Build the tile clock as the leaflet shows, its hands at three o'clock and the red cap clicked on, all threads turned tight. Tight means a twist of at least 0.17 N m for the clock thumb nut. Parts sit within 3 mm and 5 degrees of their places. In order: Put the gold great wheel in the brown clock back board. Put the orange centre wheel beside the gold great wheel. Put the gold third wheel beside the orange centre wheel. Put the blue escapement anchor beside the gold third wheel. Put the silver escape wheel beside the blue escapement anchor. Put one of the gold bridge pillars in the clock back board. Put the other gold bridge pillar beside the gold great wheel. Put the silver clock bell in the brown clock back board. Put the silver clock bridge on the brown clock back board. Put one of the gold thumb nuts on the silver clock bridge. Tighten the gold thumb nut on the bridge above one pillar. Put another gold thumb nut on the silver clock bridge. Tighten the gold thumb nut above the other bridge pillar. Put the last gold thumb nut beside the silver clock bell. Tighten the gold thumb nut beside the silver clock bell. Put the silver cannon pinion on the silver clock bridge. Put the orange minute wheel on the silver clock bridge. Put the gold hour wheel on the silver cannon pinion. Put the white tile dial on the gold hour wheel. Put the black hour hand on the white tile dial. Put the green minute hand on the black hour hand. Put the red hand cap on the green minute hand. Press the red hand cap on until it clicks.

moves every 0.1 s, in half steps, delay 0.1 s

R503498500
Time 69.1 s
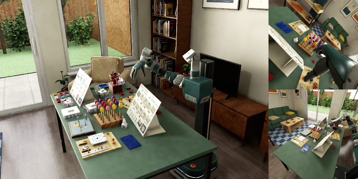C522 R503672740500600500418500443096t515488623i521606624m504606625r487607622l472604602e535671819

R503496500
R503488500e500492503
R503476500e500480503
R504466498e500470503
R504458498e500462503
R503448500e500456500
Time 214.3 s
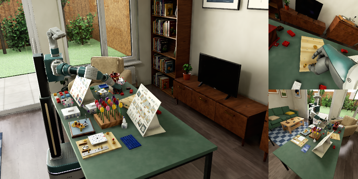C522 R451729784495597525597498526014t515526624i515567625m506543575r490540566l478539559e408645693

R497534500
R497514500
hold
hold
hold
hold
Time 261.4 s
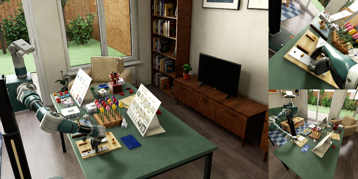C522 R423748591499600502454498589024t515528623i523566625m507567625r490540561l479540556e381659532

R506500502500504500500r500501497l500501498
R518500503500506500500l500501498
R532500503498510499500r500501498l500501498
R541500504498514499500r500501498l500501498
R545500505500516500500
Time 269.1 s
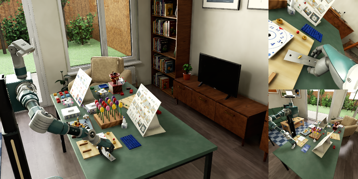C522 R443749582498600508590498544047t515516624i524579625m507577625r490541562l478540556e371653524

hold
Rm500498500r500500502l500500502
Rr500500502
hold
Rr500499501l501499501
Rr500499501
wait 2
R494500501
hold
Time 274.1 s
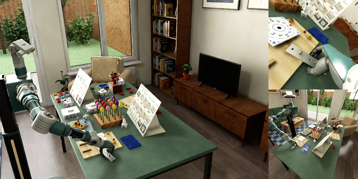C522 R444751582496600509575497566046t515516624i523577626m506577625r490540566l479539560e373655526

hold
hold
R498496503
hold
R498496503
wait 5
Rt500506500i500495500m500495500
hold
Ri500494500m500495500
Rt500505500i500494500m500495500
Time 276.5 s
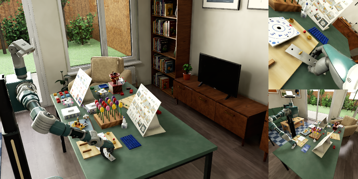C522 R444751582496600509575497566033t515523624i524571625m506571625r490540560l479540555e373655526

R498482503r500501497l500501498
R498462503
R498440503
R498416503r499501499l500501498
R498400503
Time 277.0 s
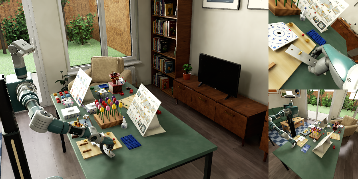C522 R444742582496600508575497566033t515523624i524571625m506571625r490541557l479541552e371652524

R495390507
R491390516r500502499
R484404537500502500500
R473426567498506499500
R464452590498508499500
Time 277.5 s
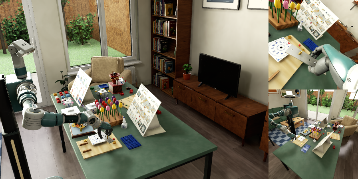C522 R442717587497600508576497565033t515523624i524571625m506571625r490543556l478542551e364645519

R461478602498510499500
R457494604500510500500
R456498606500510500500
R450498604497510500500e554524538
R446498602497510500500e557524544
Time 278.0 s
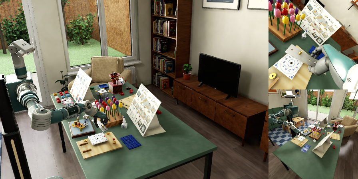C522 R432712613498600506582498558033t515523624i524571625m506571625r490543556l478542551e371649524

R441498598498512499500e558524550
R435500594498512499500e557528554
R428498589498510499500e558530564
R425498584497510500500
R420500581497510500500
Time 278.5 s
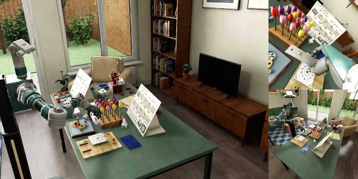C522 R417712637500600504587498549033t515523624i524571625m506571625r490543556l478542551e387656538

R416500575497510500500
R411500572497512500500
R409498568497512500500e544538616
R409498568496510499500e539534627
R410498566496510499500e526538635
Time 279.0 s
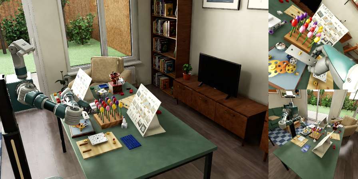C522 R395712656500600502592499540033t515523624i524571625m506571625r490543556l478542551e401667564

R424514557497508500500e509540613
R449538538498506499500e498540567
R474548516e491532528
R488538504e493520503
R496522499
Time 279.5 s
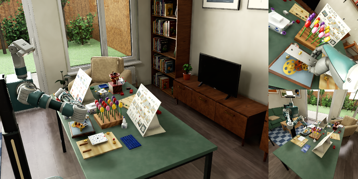C522 R382720667501600500594499535033t515523624i524571625m506571625r490543556l478542551e403677588

R497510500
hold
hold
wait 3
R498500499
hold
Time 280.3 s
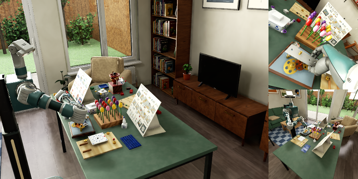C522 R381722666501600500593499535033t515523624i524571625m506571625r490543556l478542551e402678588

hold
hold
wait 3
R497504500500502503500
R497510500500504503500
R498516499500504503500
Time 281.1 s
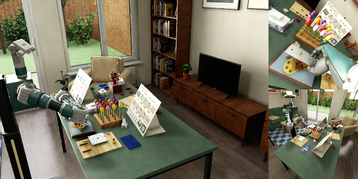C522 R381723666500600501594500535033t515523624i524571625m506571625r490543556l478542551e402679587

R497516500
R497510500
hold
hold
R497504500
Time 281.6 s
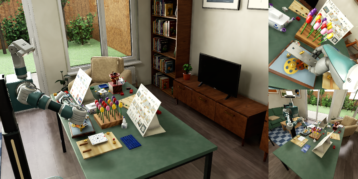C522 R382725666499600501594500533033t514523624i524570625m506571625r490543556l478542551e401680587

R497506500
hold
hold
hold
R497496500
R496490502
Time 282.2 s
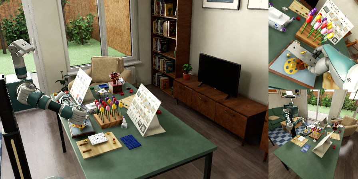C522 R382725666499600501594500533033t514523624i524570625m506571625r490543556l478542551e401680586

R496484502
R496484502
R497488500
hold
Rt503517496i498491498m500491497
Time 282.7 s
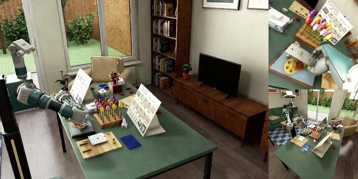C522 R381723666499600501594500534033t514523624i524570625m506571625r490543556l478542551e402680587

hold
hold
hold
hold
hold
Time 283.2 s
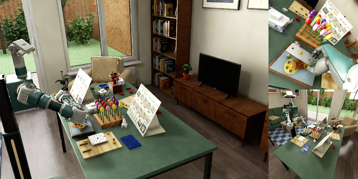C522 R381723666499600501594500533033t516522624i523571625m506570625r490543556l478542551e402679587

R497500500498498499500
R499502502497496500500
R500504500497494500500
R500506500497494500500t500517496m500493498
R497508500
R497510500
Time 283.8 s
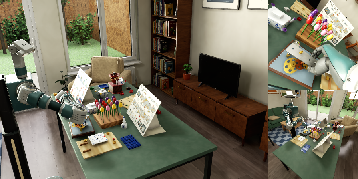C522 R382724666499600499593501537033t516522624i523571625m506570625r490543556l478542551e402679587

R497508500
hold
hold
R497502500
R497504500
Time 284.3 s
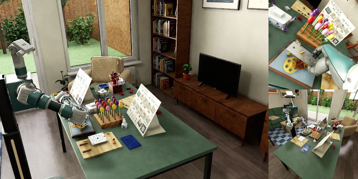C522 R382725666499600499593502537033t515523624i523571625m506571625r490543556l478542551e402680586

R497504500
hold
hold
R496496502
R496490502e505490503
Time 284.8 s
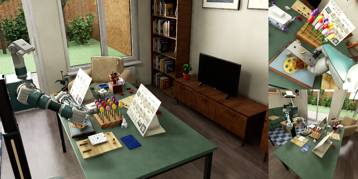C522 R382725666499600499593501537033t515523624i523571625m506571625r490543556l478542551e402680586

R494484501
R494484501
R494488501
hold
hold
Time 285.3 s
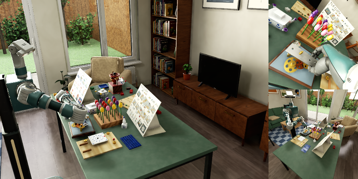C522 R381723666499600498593502537033t515523624i523571625m506571625r490543556l478542551e402678587

hold
hold
hold
hold
R499502502497502500500
R498506503
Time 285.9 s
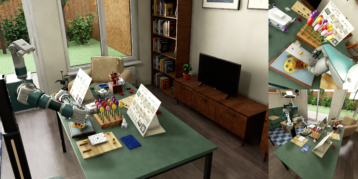C522 R381723666499600498593502537033t515523624i523571625m506571625r490543556l478542551e402678587

R496512502497502500500
R497514500
R497510500
hold
Rt500517496i500491499m500492497
